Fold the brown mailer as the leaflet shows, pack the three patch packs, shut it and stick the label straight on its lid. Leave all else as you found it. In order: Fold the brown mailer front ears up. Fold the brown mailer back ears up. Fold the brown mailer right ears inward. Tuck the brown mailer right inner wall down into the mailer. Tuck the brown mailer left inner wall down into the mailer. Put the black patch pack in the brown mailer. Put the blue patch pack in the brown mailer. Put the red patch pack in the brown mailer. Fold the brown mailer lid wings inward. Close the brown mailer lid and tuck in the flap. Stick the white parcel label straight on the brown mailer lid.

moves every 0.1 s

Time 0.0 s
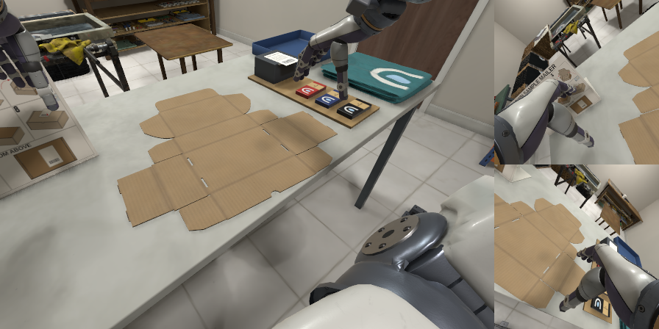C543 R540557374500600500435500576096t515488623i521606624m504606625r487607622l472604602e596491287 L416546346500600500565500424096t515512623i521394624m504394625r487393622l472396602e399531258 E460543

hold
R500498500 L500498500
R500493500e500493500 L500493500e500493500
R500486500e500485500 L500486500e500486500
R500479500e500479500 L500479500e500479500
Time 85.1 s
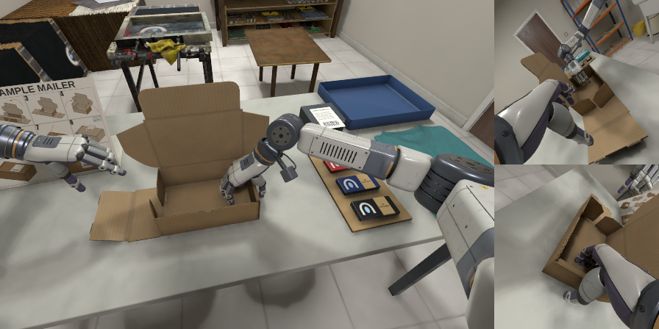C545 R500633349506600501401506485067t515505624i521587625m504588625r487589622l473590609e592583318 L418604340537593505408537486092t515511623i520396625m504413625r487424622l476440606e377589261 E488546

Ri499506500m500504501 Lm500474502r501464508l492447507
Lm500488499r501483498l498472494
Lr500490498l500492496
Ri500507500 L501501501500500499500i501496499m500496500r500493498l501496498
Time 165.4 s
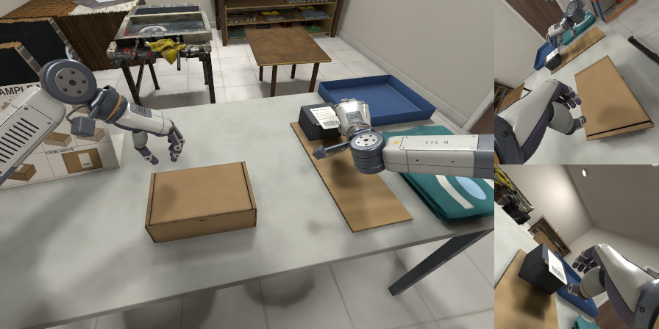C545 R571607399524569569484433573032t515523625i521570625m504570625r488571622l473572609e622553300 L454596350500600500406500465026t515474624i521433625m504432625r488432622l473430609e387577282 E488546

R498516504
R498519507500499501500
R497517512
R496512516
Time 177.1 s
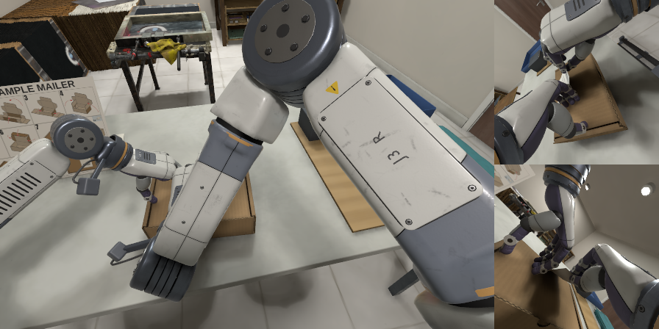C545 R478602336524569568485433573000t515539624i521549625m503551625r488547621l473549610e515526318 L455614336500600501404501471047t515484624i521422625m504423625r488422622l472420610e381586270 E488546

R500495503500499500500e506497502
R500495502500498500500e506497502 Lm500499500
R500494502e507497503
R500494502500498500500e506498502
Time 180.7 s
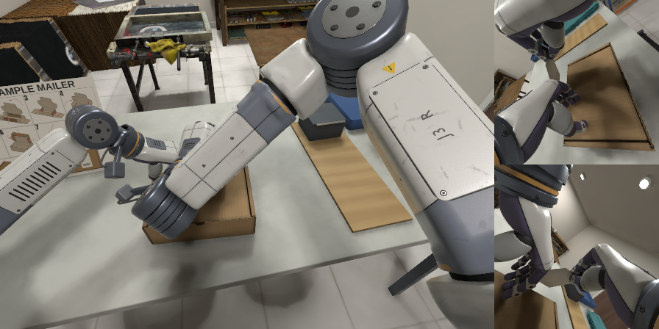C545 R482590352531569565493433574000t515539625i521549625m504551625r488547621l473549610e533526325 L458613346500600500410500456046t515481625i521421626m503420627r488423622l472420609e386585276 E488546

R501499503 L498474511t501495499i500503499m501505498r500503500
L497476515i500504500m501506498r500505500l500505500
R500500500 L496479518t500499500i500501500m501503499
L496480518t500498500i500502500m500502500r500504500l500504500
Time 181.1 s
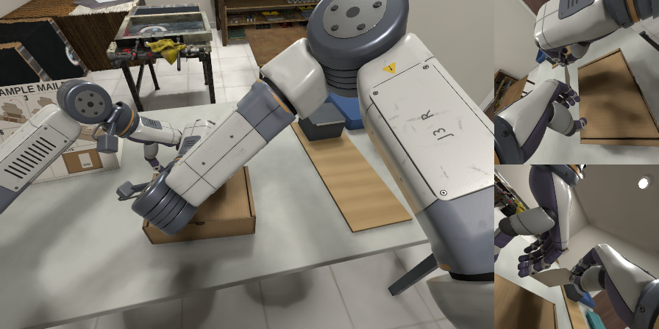C545 R483590353532569565494433574000t515539625i521549625m504551625r488547621l473549610e533526325 L457603352500600500410500456037t515477624i521425625m504426625r488427622l472426609e388581281 E488546

L496482516i500505500m500504500
Rt501520492 L497485513m500505500r500502500l500502500
L498490508i500504500
L499494505t500496500i500501500m500501500
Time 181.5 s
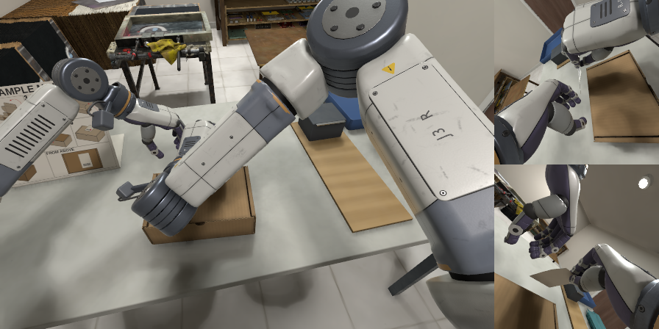C545 R483590353532569565494433574000t515539625i521549625m504551625r488547621l473549610e533526325 L455597357500600500410500456031t515476624i521430625m504430625r488430622l472428610e391577285 E488546

Lt500501500
L500499501t500497500i500502500m500501500
Lt500501500i500501500m500501500
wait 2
L500501500
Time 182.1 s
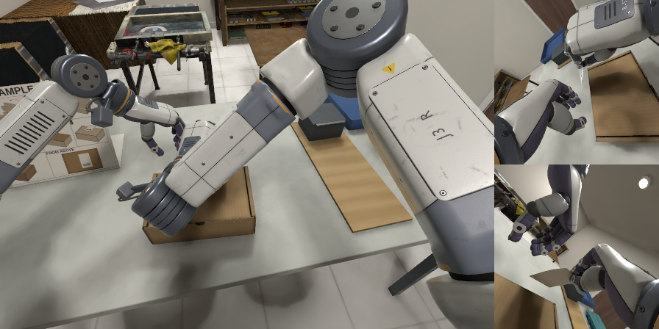C545 R483590353532569565494433574000t515539625i521549625m504551625r488547621l473549610e533526325 L455596358500600500410500456029t515475624i521431625m504431625r488430622l472428610e391576286 E488546

R500501500 Le498496499
Re498500502 L500501500e498493498
Re497498502 Le499492498
Re495496502 Le500492497
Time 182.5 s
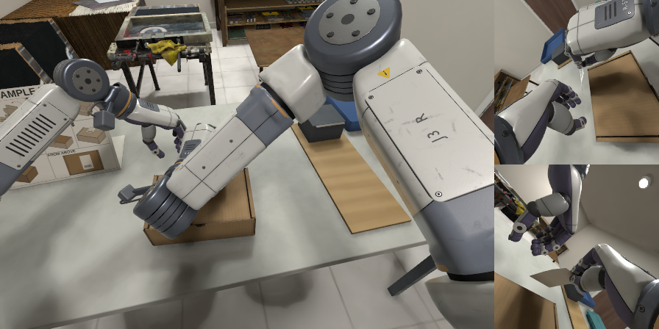C545 R483592353532569565494433574000t515539625i521549625m504551625r488547621l473549610e532528325 L455599358500600500410500456029t515475624i521431625m504431625r488430622l472428610e391577285 E488546

Re494495502 Le500492496
R500501500e494495502 Le500490496
Re494495502 Le500490496
Re494495502 Le500489496
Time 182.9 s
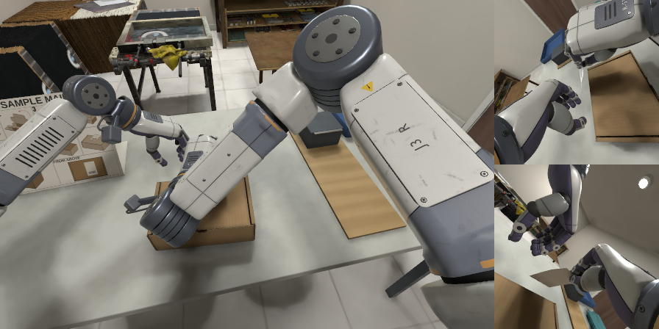C545 R483600353532569565494433574000t515539625i521549625m504551625r488547621l473549610e530533326 L455606358500600500410500456029t515475624i521431625m504431625r488430622l472428610e391580284 E488546

Re494494502 Le501488496
R500500500e494494501 Le501487496
Re495494501 Le501489496
Re496496501 Le501491497
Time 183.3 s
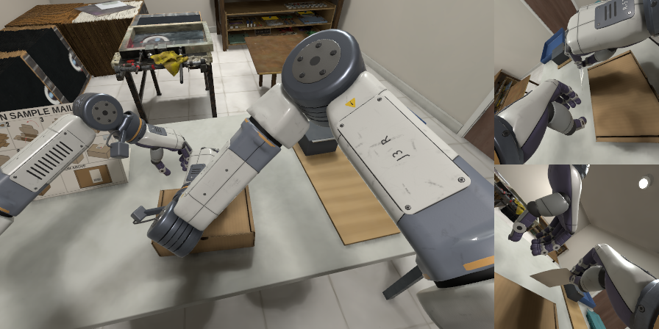C545 R483608353532569565494433574000t515539625i521549625m504551625r488547621l473549610e528539327 L455615358500600500410500456029t515475624i521431625m504431625r488430622l472428610e391584282 E488546

Re497497500 Le501493498
R500499500 L500499501
Re499498500 Le500497500
hold
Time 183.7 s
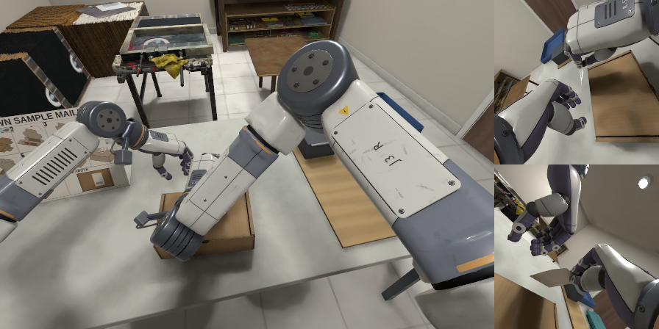C545 R483612353532569565494433574000t515539625i521549625m504551625r488547621l473549610e527542327 L455618358500600500410500456029t515475624i521431625m504431625r488430622l472428610e391585281 E488546

R500500500
hold
hold
L500500499
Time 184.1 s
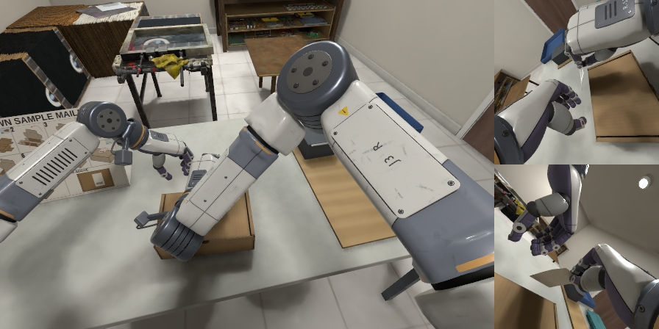C545 R483612353532569565494433574000t515539625i521549625m504551625r488547621l473549610e527542327 L455619358500600500410500456029t515475624i521431625m504431625r488430622l472428610e391585281 E488546

R499500496 L500500498500501500500
R498500491 L499500496500502500500
R495501483e482493492 L499500493500504500500
R492502476500501500500e471487486 L499500490500505500500
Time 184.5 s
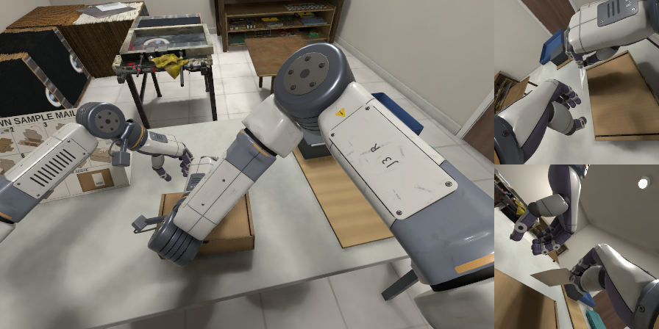C545 R482612350532569565494433574000t515539625i521549625m504551625r488547621l473549610e524542326 L455619356500600500409500458029t515475624i521431625m504431625r488430622l472428610e390586280 E488546

R490503469e464485481 L499499487500507500500
R491506468e465490480 L499499486500507500500
R494510478499501500500e473499484 L499499488500507500500
R497515489499501500500 L500500489499506500500
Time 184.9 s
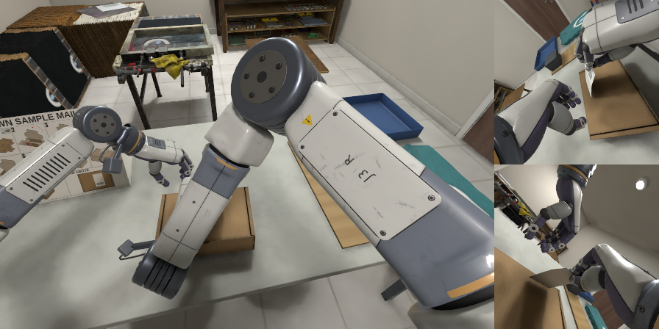C545 R479615339533569565494433574000t515539625i521549625m504551625r488547621l473549610e511538319 L455619352500600500405500467029t515475624i521431625m504431625r488430622l472428610e389586279 E488546

R500515497 L500501493499505500500
R501512499t501522491i499492497m501494497 L500501496500503500500
R500506500 L500500497500502500500
hold
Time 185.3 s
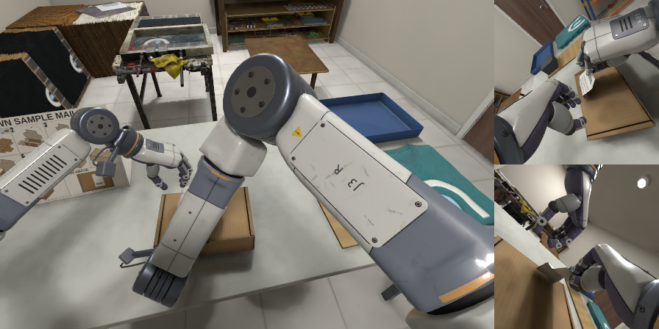C545 R478620337533569564495433574000t515539624i522549625m505550625r488547621l473549610e509542318 L454619349500600500404500472029t515475624i521431625m504431625r488430622l472428610e388586278 E488546

hold
Rm500495497
hold
R500500499
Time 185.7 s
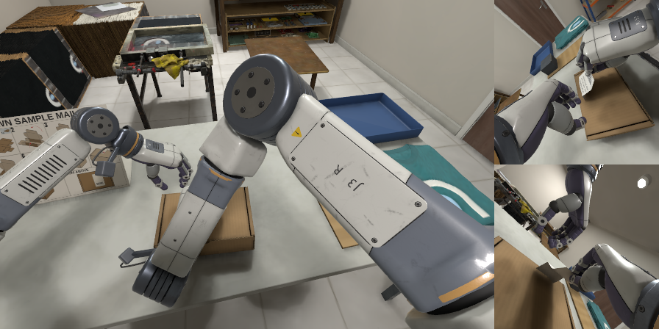C545 R478620338533569564495433574000t515539624i522549625m504551625r488547621l473549610e509542318 L454619349500600500404500472029t515475624i521431625m504431625r488430622l472428610e388586278 E488546

R500501496498500500500
R500502493496500499500
R501504491493500499500e507503505
R501506490492500499500e508507506
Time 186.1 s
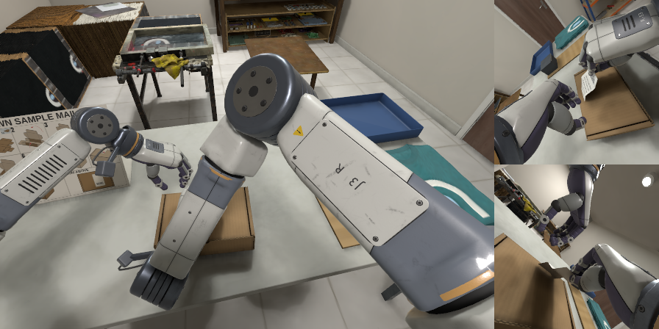C545 R478621335534572561494437578000t515540624i522549625m504551625r488547621l473549610e510542319 L454619349500600500404500472029t515475624i521431625m504431625r488430622l472428610e388586278 E488546

R501510491492500500500e511510508
R501512493493500500500e508512506
R500513495493500500500e507513505
R500513497494500499500e507513505
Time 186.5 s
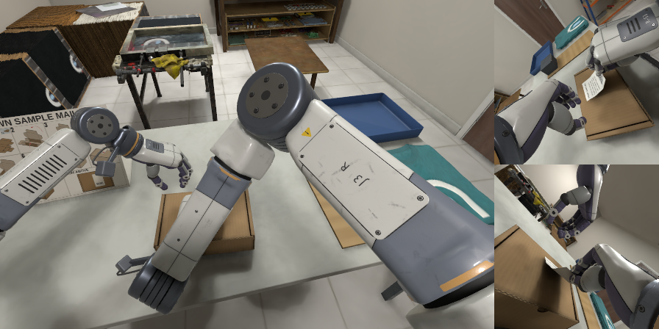C545 R479625332534578553494446584000t515540624i522549625m504551625r488547621l473549610e514547321 L454619349500600500404500472029t515475624i521431625m504431625r488430622l472428610e388586278 E488546

R500514498496500499500e506517504
R500513498497500500500e506517504
R500510499e504514502
R501506499499500500500e504509502
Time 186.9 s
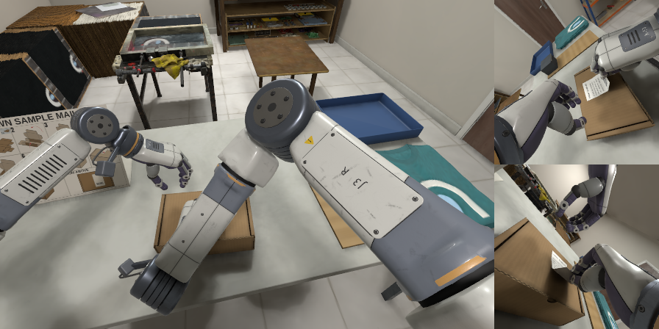C545 R479630331534580549494450586000t515540624i522549625m504551625r488547621l473549610e516553323 L454619349500600500404500472029t515475624i521431625m504431625r488430622l472428610e388586278 E488546

R501504499
R500501500
hold
hold
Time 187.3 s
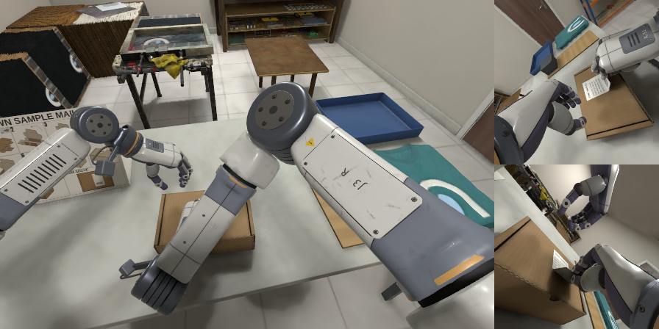C545 R479631331535580549494450586000t515540624i522549625m504551625r488547621l473549610e517554323 L454618349500600500404500472029t515475624i521431625m504431625r488430622l472428610e388586278 E488546

L504502500
L510505500t500499500i500501500r500501500l500501500
L521509500
L530513501r500501500l500501500
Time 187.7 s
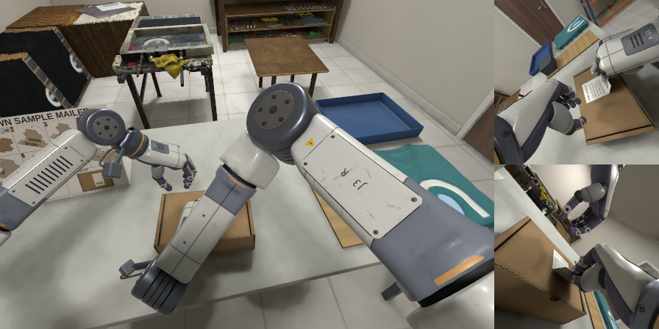C545 R479631331535580549494450586000t515540624i522549625m504551625r488547621l473549610e517554323 L458620349500600500404500472028t515475624i521432625m504431625r488431622l472429610e390587279 E488546

Rt502520491i498491496m500494497 L539517501t500496500i500502500m500501500r500501500l500501500
L543520500500499500500t500501500i501500500m499500500
L539523500t500496500i500502500m500501500
L527523500t500501500i501500500
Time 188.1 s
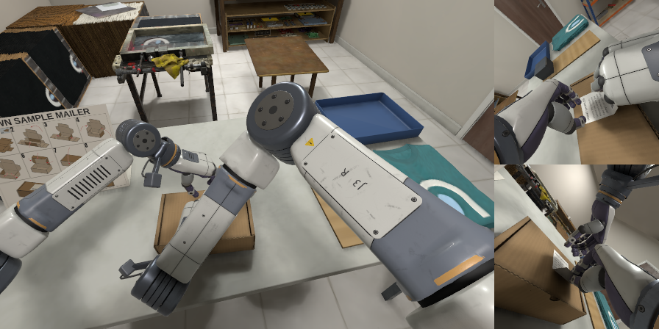C545 R479631331534580549494450586000t515539624i521549625m504551625r488547621l473549610e516554323 L474628349500600499404500472026t515473624i521433625m504432625r488432622l472430610e399592284 E488546

L514521499
Ri499493497 L506518498i500499500
L501515499
L500512499
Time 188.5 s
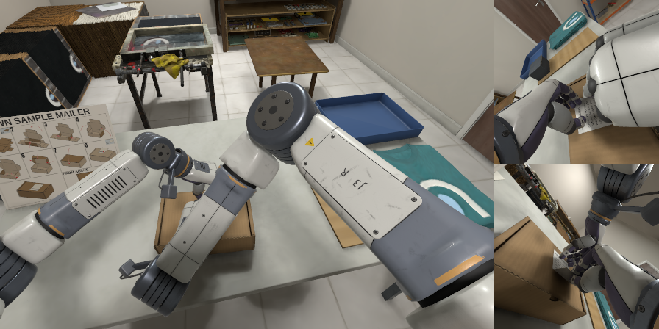C545 R479631331534580549494450586000t515539624i520549625m504551625r488547621l473549610e517554323 L478636349500600500404500472026t515473624i521433625m504432625r488432622l472430610e402596283 E488546

L500507500
hold
hold
Rt502516494i500495498m501496498
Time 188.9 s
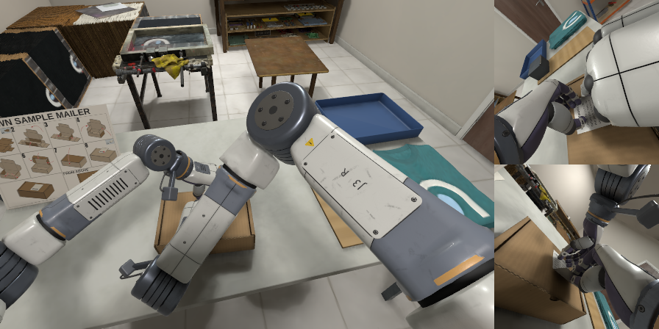C545 R479631331534580549494450586000t515539624i520549625m504551625r488547621l473549610e516554323 L478636349500600500404500472026t515474624i521433625m504433625r488432622l472430610e402596284 E488546

Rt501505498i500498499m500499499
Rt500499500i500501501m500501500r500501500l500501500 Lt499500500
Rt500497500i500504501m499503500r500504500l500504500
Rt500496500i500509502m500506500r500506500l500505500
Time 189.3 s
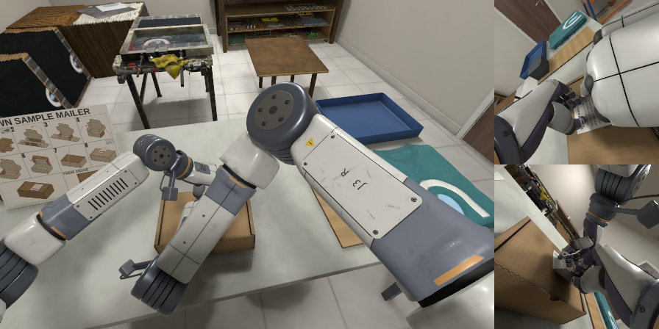C545 R479631331534580549494450586000t515537624i520549625m504552625r488548621l473550609e516554323 L478636349500600500404500472026t515474624i521433625m504433625r488432622l472430610e402596284 E488546

Rt500487500i500519501m500513500r500514500l499515500 Lt499500501
Rt500486500i500519501m500512501r500511500
Rt500487499i501510498r500509500l500509500 Lm500500501
R500500501t500492499i501503499m500504500r500508501l500507500
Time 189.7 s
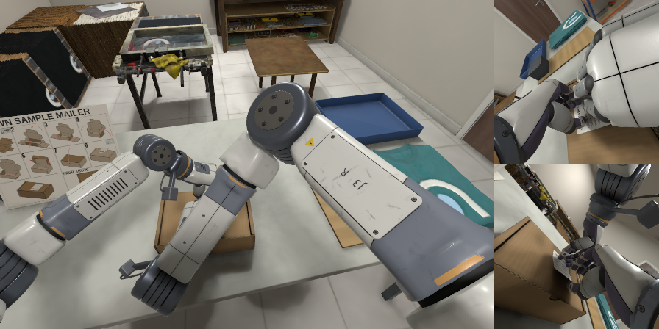C545 R479631331534580549494450586027t515523624i520566626m504564626r488560621l472564610e516554323 L478636349500600500404500472026t515474625i521433625m504433625r488432622l472430610e402596284 E488546

hold
Ri500501500l500504500 Lt500499500
R500499497
R500497494t499500500i500498499r500497500l500497500e497495499 Lt500499499
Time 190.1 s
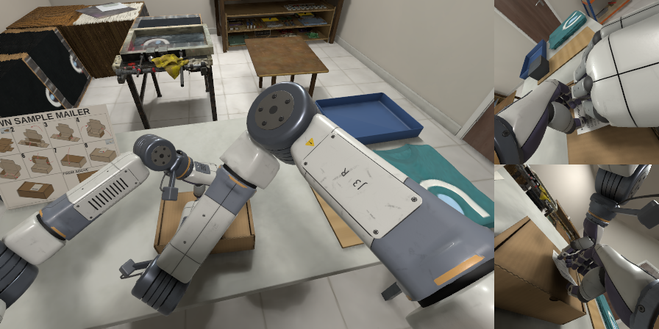C545 R479631331535580549494450586029t516522623i521566625m504566625r488566622l472568610e516554323 L478636349500600500404500472026t515474625i521433625m504433625r488432622l472430610e402596284 E488546

R501495490t500506500i500495499m500499500r500494500l500494500e493492497 Lm500499500
R504493489t499504501i500503500m500503500r500503500l500503500e492486495 Le499499498
R517494492t500503501e501486500 Lm499498501
R530495498t500499501i500506501m500504500r500508500l500507500e511486505 Lt499498500
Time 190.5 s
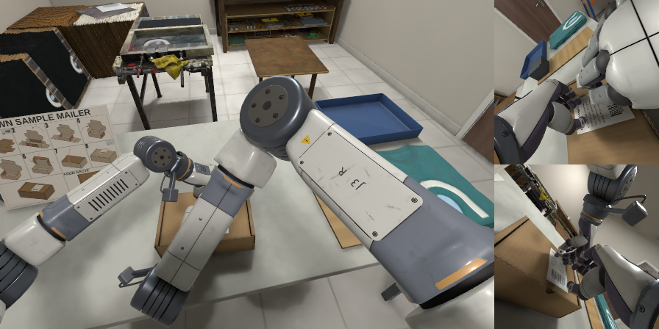C545 R482629327534580549494450586027t515525624i521567625m504568625r488567622l472569610e515550323 L478637349500600500404500472026t515474624i521432625m504433625r488432622l472430610e402596284 E488546

R544496505t500499500e524486511
R551496511t500499500i500502500l500503500e535487515
R553496516t500499500m500501500e545490517 Lm500498501
R550494521t500499500i500502500m500501500r500501500
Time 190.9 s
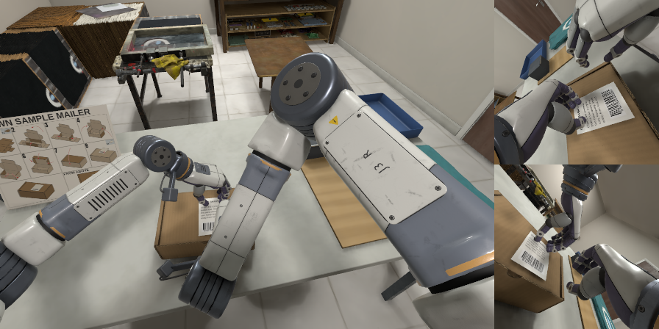C545 R500626330534580549494450586031t515524624i521570625m504570625r488571622l472573610e527545328 L478637349500600500404500472026t515474624i521433625m503433625r488432622l472430610e401596284 E488546

R549494525t500499500
R548493527t500498500m500501500l500501500e559488510
R547494526t500499500e569496508
R546495525t500499500i500501500m500501500r500501499
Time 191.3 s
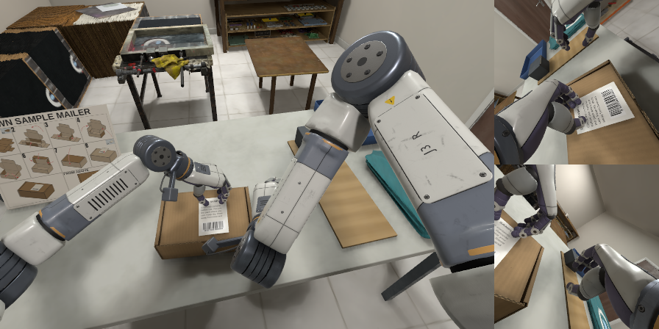C545 R520624340534580549494450587034t515522624i521571626m504571625r488572622l473574610e551540332 L478636349500600500404500472026t515474624i521433625m504433625r488432622l472430610e402596284 E488546

R540496522 Lm501498501
R531495518r500501500
R520497512
R513498508e519498497
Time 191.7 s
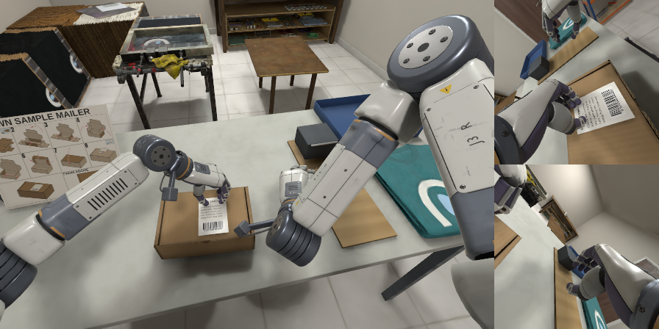C545 R533622347534580549494450587035t515522624i521572626m504572625r488573622l473574610e566535330 L478636349500600500404500472026t515474625i521433625m504433625r488432622l472430610e401596284 E488546

R506500504
hold
Lm500497501
hold
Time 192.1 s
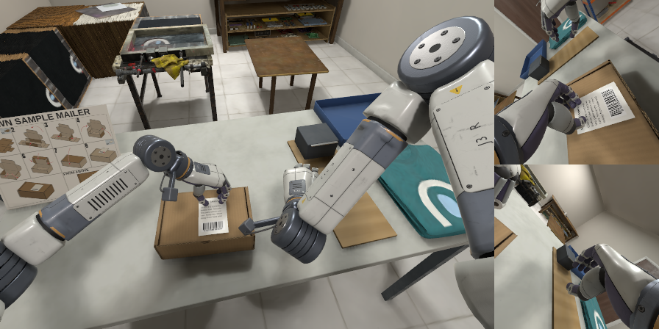C545 R535622347534580549494450587035t515522624i521572626m504572625r488573622l473574610e569536330 L478637349500600500404500471026t515474624i521433625m505433625r488432622l472430610e401596284 E488546

Lm499497501
Li500501500
hold
R500501502
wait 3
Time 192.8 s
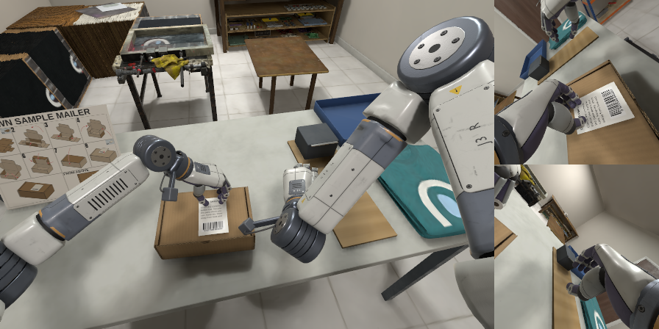C545 R534622348534580549494450586035t515522624i521572626m504572625r488573622l473574610e569536330 L478637349500600500404500472026t515474624i521433625m504433625r488432622l472430610e401596284 E488546

L499501500t500502499i500497500m500494501r500498500l500498500
L499497499
L500491497i500496500m500494501
L501486492t500502500i500499500
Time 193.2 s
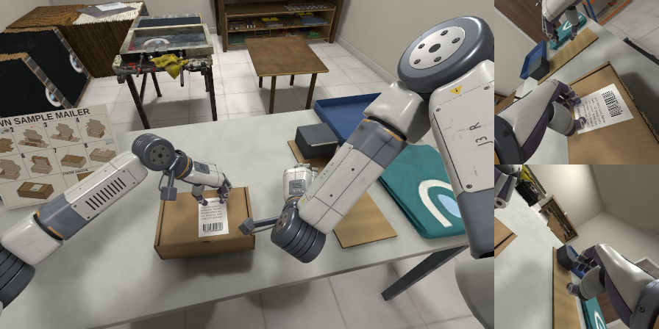C545 R535622348535580549494450587035t515522624i521572626m504572625r488573622l473574610e569536329 L478634347500600500404500472032t515475624i521430625m504427626r488430622l472428610e401595283 E488546

L502488481t500501501m500502500
L503495472m500503499
L503504475
L502511485
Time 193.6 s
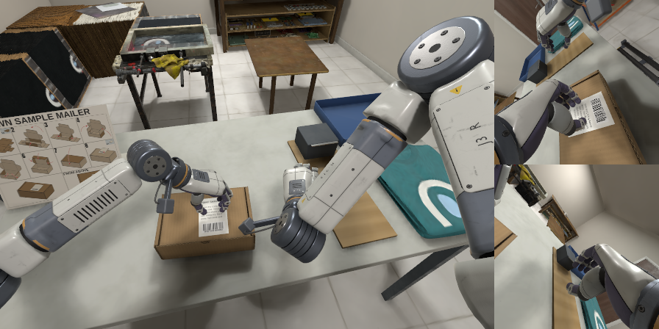C545 R535622348534580549494450586035t515522624i521572626m504572625r488573622l473574610e569536330 L479633339500600500404500472032t515476624i521430625m504429625r488430622l472428610e397596280 E488546

L501515494m500501500
L500515498
L500509500
Lt500503500i500497500m500497500r500497500l500497500
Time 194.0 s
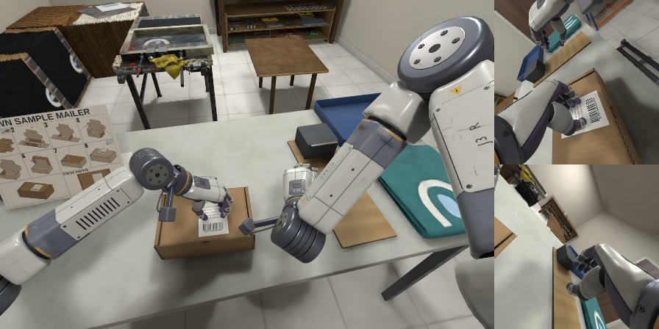C545 R534622348534580549494450586035t515522624i521572626m504572625r488573622l473574610e569536330 L479637338500600500404500472031t514477624i521430625m504430625r488430622l472428610e397598278 E488546

L500500500t501503500
L499495499m500496500
L500489497i500498500
L501486493m500500501
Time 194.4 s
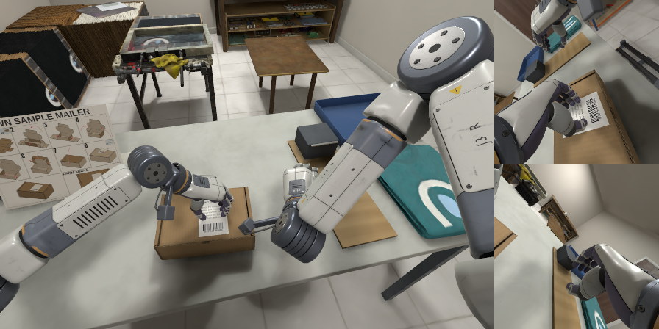C545 R534622348535580549494450587035t515522624i521572626m504572625r488573622l473574610e569536329 L479634337500600500404500472037t515479624i521427625m504426625r488427622l472425610e396597278 E488546

L502489484i500501500m500501500
L503495477i500501500
L503504479
L502511486
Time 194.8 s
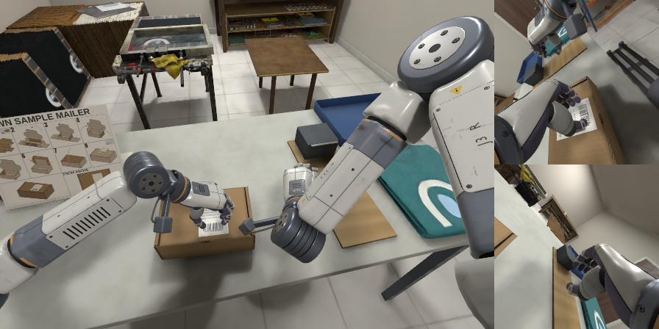C545 R535622348534580549494450587035t515522624i521572626m504572625r488573622l473574610e569536330 L480633329500600500404500472037t515479624i521428625m504428625r488427622l472425610e394597275 E488546

L501515493
L500515498
L499511500
Lt500499500
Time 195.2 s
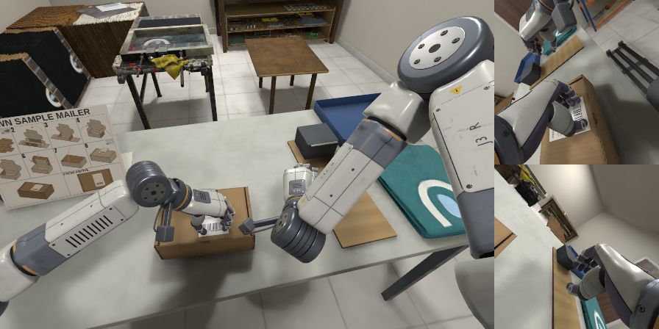C545 R534622348534580549494450586035t515522624i521572626m504572625r488573622l473574610e569536330 L481637328500600500404500472037t515480624i521428625m504428625r488427622l472425610e394600274 E488546

hold
R500501501 Li500499500m500499501
Lt499499500
hold
Lm501499501
L500502500m501498501r500499500
L500497500i500499501
L500488500t499502500i500497500m500495501r500498500l500497500
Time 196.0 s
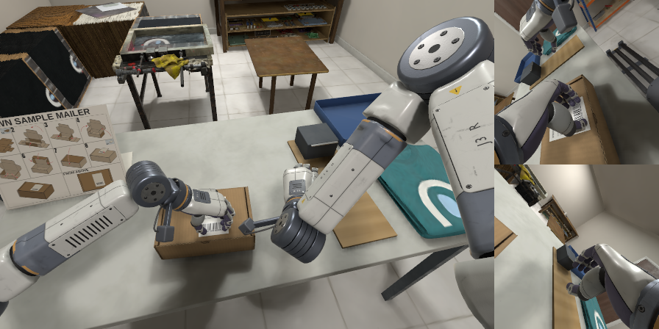C545 R535622348535580549494450587035t515522624i521572626m504572625r488573622l473574610e569536330 L481637328500600500404500472037t515479624i521427625m504427625r488426622l472425610e394599273 E488546

L500475501i500498500r500498500
L490469501t500504500i500497500r500497500l500496500e491483505
L474470503i500498500
L457476505t501503500i500498500m500499499r500497500l500498500
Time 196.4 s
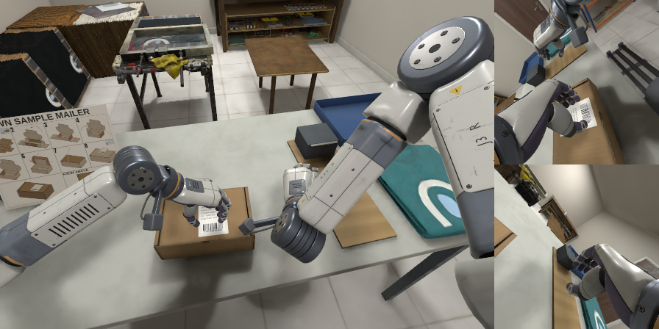C545 R534622348534580549494450587035t515522624i521572626m504572625r488573622l473574610e569536330 L476626329500600500404500472044t515482624i521424626m504423626r488423622l472421610e390594274 E488546

L447483506
L442489506t500502500i500498500m500498500r500498500l500498500
L442491506m500499500
L443491506t500502500i500498500m500498500r500498500l501498500
